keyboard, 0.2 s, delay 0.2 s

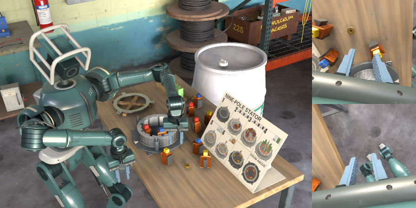R -189 997 1032, 1 100 0, -90 1 -43, 30. L 43 979 1237, 0 100 0, -100 0 3, 39. Base. Camera 1130, -3 53 85, 100 5 0

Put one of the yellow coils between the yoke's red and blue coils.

L> a11 f4 w7 e14
